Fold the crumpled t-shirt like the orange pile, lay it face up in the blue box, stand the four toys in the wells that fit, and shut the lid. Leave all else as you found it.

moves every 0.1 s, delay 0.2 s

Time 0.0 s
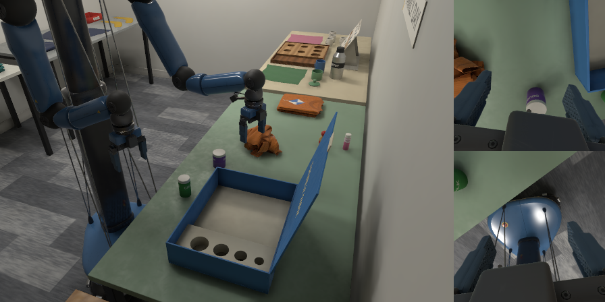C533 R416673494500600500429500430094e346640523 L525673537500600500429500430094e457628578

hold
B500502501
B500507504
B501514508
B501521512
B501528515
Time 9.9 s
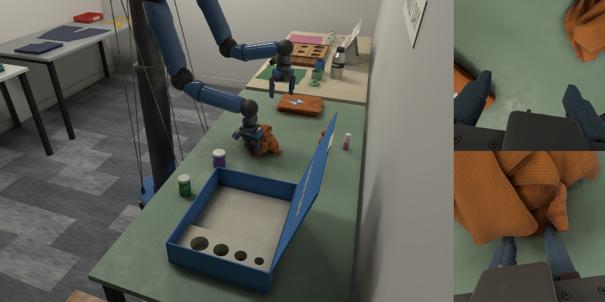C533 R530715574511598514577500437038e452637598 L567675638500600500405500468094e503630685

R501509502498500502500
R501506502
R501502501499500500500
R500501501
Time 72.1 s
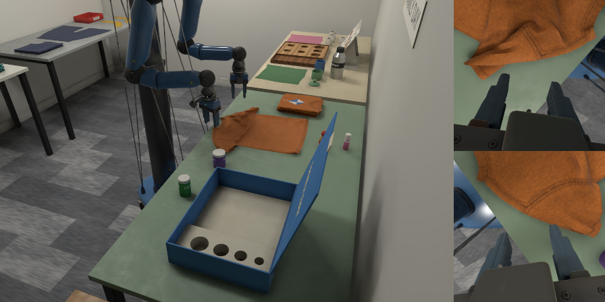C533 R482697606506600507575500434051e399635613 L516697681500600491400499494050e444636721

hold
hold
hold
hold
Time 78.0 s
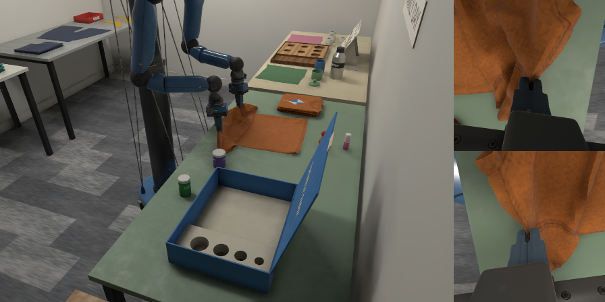C533 R492705608510599496598489485004e407637608 L519705673510599496419510558004e450637723

R521474492499501494500 L520473494496498495500
R522475492499501494500 L520474494497498495500
R522474492499502494500 L521475493497498495500
R522474492499502494500 L523475493496498495500
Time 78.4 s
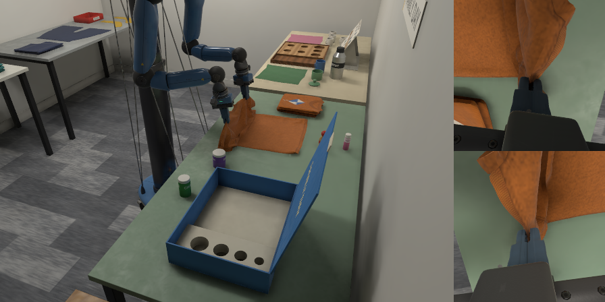C533 R501692605519598495597480484004e409638609 L527692670518598491418520554004e451638721

R523475492499501494500 L523475493496498495500
R523476492499501494500 L523475492497498495500
R523475492500502494500 L523475492497498495500
R523475492500502494500 L523475493496498495500
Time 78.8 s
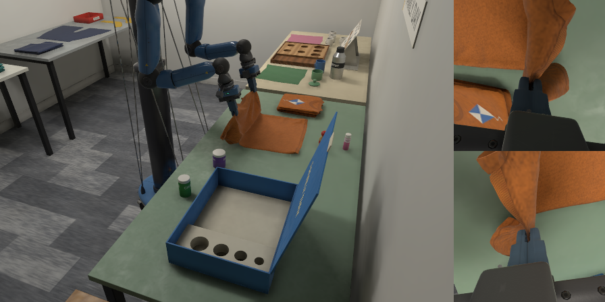C533 R511681601528596493594471482004e415639609 L537681667525596486419529551004e455639718

R523475492499502494500 L523475493496498495500
R523474492499501494500 L523474493497499495500
R523473491499501494500 L523473492497499496500
R524474491499501494500 L522474492496499496500
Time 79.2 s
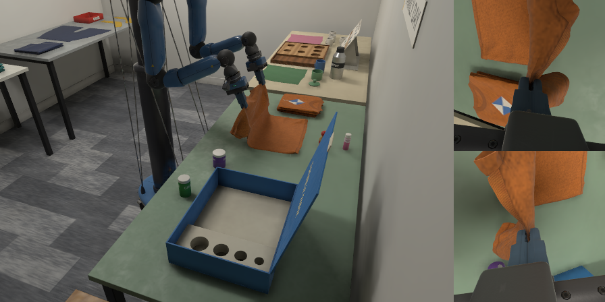C533 R522670598537593492590463479004e423640609 L548670664533593482420537546004e462640713

R524474491499501494500 L523474492496499495500
R523473492499501495500 L523473492497499495500
R524473492499501495500 L523473492497499495500
R525473491499501494500 L523473492497499495500
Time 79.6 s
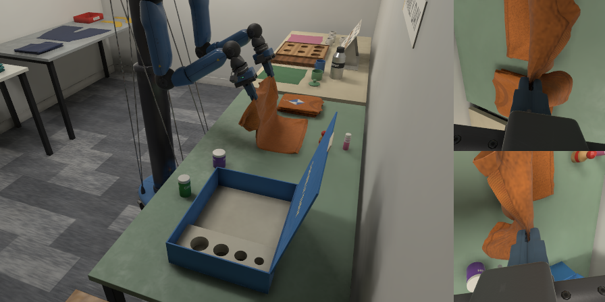C533 R532658594544589490586455479004e433640608 L558658660539589478422545543004e470640708

R524473491500500494500 L523473492497499496500
R524473491500500494500 L524473492496500496500
R523475492499501495500 L522475493497500496500
R514484496499501497500 L513485496498499497500
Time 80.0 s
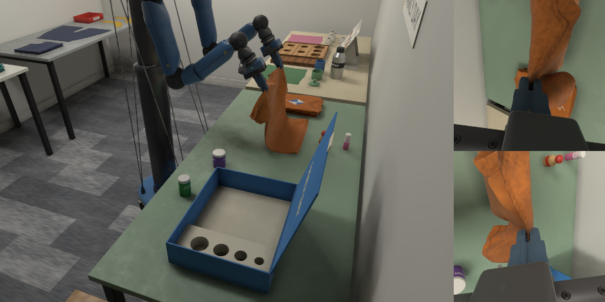C533 R543646590552585489582447478004e445639606 L568646657545585474425552540004e480639703

R504495499 L504495498
hold
hold
hold
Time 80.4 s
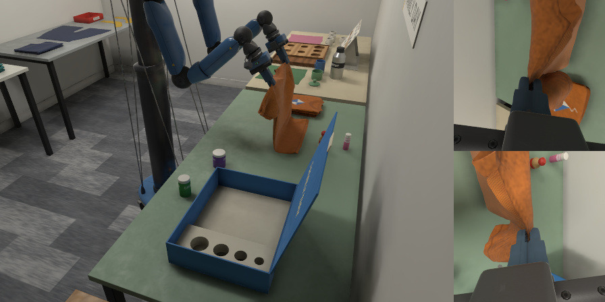C533 R549640588554583488580444478004e452637605 L574641655548583472426556538004e486638700

hold
hold
hold
hold
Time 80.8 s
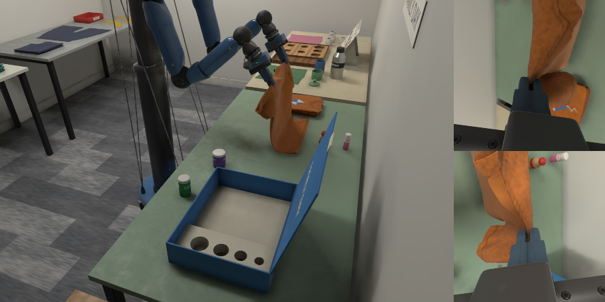C533 R548640588554583488580444478004e452637605 L573641655548583472426556538004e486638700

hold
R490510504500499501500 L490510504501501501500
R481522507500498503500 L480522508502502502500
R478526508500498504500 L476526509503502502500
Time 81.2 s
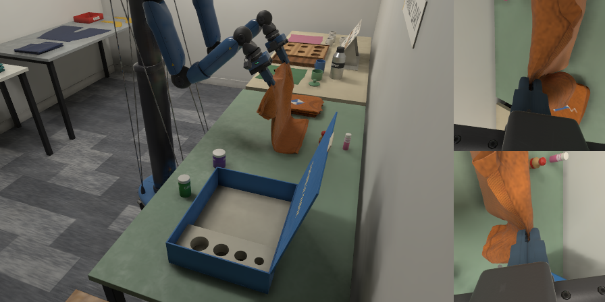C533 R548641588554583488580444478004e452637605 L573641655548583472426555538004e486638700

R477525509500499504500 L476525509503502503500
R477525509500499504500 L477525509503502503500
R478526508500498504500 L477525509503501503500
R478526508500498504500 L477525508502501503500
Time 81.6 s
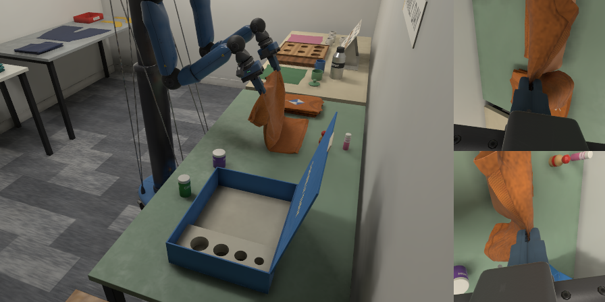C533 R538652592550586489584449480004e441639607 L562653659543586474425550543004e476640705

R478525508500498504500 L477525508502502503500
R478524508500498504500 L476525509503502503500
R477525508500498504500 L476525509503502503500
R477525509500498503500 L476525509503502502500
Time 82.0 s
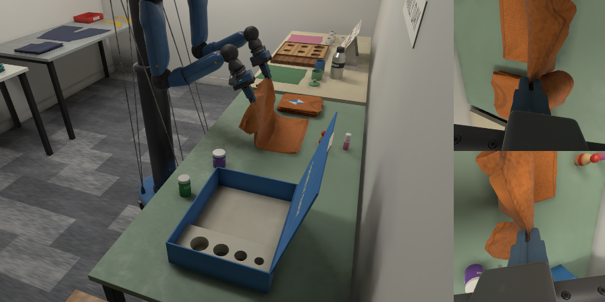C533 R528664595544589491587455483004e429640609 L552664663539589477424545547004e465640711

R477525509500498503500 L476525509503502502500
R477524508500498504500 L476525509502502503500
R477524508500498504500 L477524509502502503500
R477524509500499504500 L477524509502502503500
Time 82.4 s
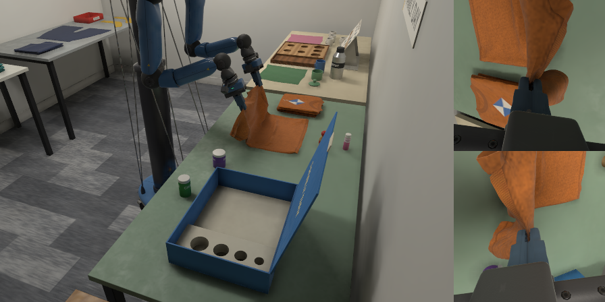C533 R518675599540591492590459486004e418640610 L541675667535591480424540551004e454639717

R476524509500498504500 L476524509503502503500
R476524509500498504500 L475524509503502503500
R476525509500498504500 L475524509502502503500
R476524509501498504500 L476524510502502503500
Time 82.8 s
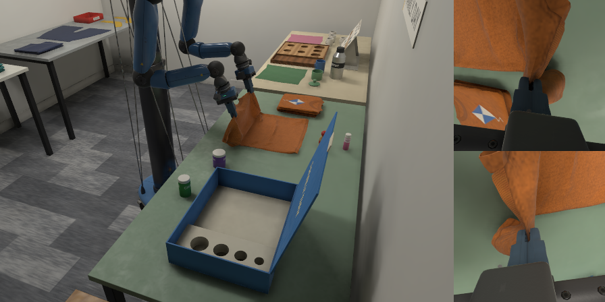C533 R508686603534594493593465488004e409638609 L531686671530594482424535555004e446637723

R478522508501498503500 L477522509502502503500
R487513505 L486513505
hold
R500500500500500501500 L501500500501500500500
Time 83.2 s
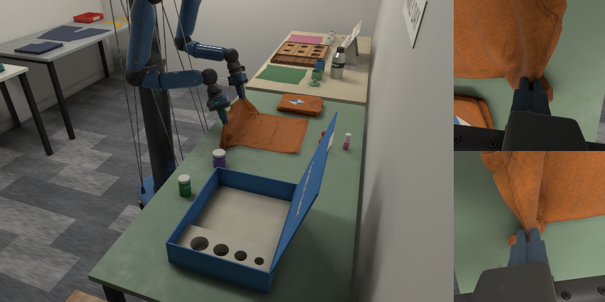C533 R499695607530595494595469490004e401636608 L521696674526595484424530557004e440634728

hold
hold
hold
L499499500
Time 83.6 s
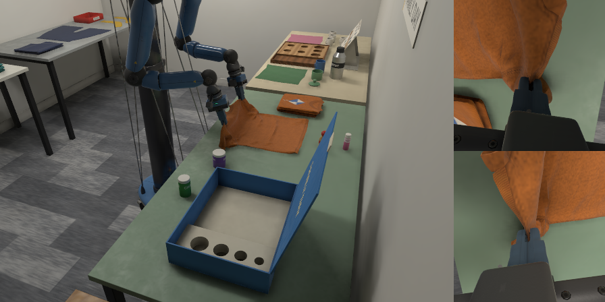C533 R497697607529596494595470491004e400635608 L521697675526595485424530558004e440634729

hold
hold
hold
hold
hold
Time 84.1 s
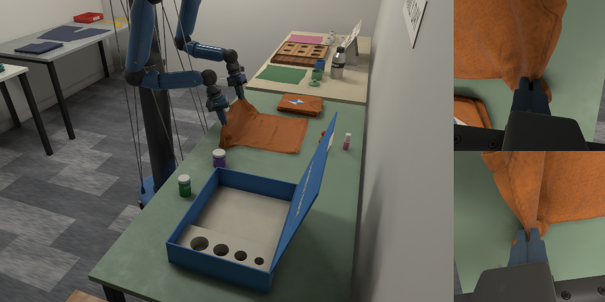C533 R497697607529595494595470491004e401635608 L520697675526595485424530558004e440634729

R492508504500500502500 L492508503501500502500
R484516507500499503500 L484516505502500503500
R482518507501499504500 L481518505502501503500
R483518507501500505500 L482518506502501504500
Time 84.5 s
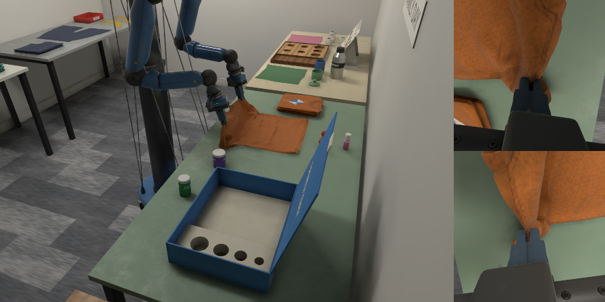C533 R496698608528596494595472490004e400635607 L519698675524596486424528558004e439633729

R486518506501500505500 L485518505502501504500
R487519505501499504500 L488519504503501504500
R489519504500498504500 L489519505503501504500
R490518503499498505500 L490518504503501503500
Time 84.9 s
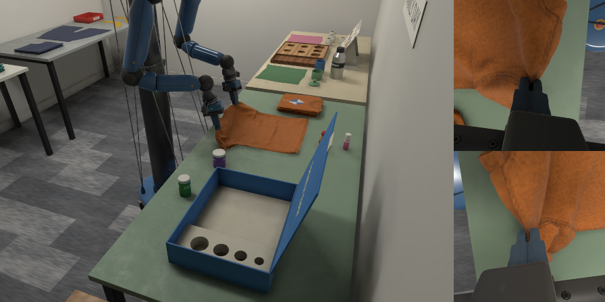C533 R489706611522598495597478491004e398635606 L511706678519597488423522560004e438632732

R491517502499498505500 L491517504504502503500
R493516502499498504500 L493516503504502502500
R496510501 L496510502502501501500
R498503500500500501500
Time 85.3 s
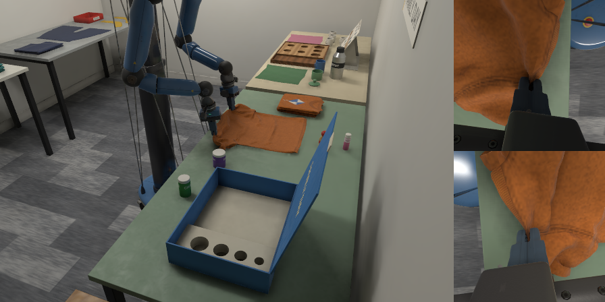C533 R484715612515599495599485494004e399635605 L507715679514599493423515562004e440633733

hold
hold
hold
R500500500500500500526 L500500500500500500526
hold
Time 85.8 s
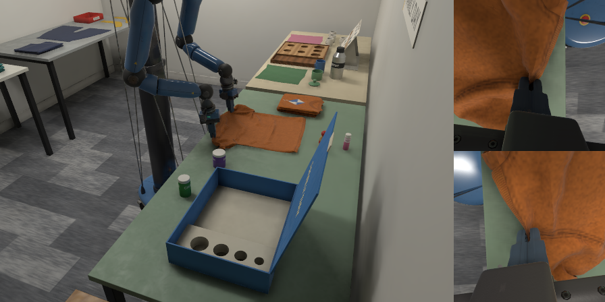C533 R483717612513599495599487495004e400635605 L506717680513599495424514563004e441633733

hold
hold
hold
hold
